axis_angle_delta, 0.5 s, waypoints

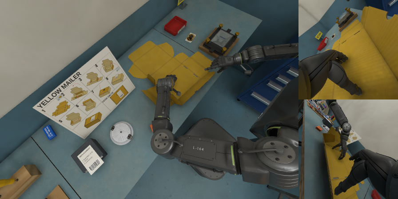R 383 -141 107, 34 26 -91, 57 71 41, 60, tips 13 -10 103, 13 87 104, 5 37 63, -8 34 55, -18 32 50. L 505 54 13, 2 -2 -100, -32 95 -3, 81, tips 13 11 103, 17 -89 104, 3 -90 105, -10 -90 102, -23 -88 86. Base. Camera 287 425 800, 29 -24 -93, -69 -72 -3

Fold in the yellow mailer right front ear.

right position: 0.1 0.0 -4.5; rotation: -0.49 0.77 -0.41 0.6; thumb: 0.1 0.0 0.0; index: 0.0 0.1 0.0; middle: 0.0 0.0 0.0; ring: 0.0 0.0 0.0; little: 0.0 0.0 0.0
left position: -0.1 0.0 -1.2; rotation: 0.69 0.70 0.18 1.7; gripper: 7.2; thumb: 0.2 -0.5 0.1; middle: -0.3 0.1 0.2; ring: 0.0 0.0 0.0; little: 0.0 0.0 0.0
base: 0.0 0.0 0.0
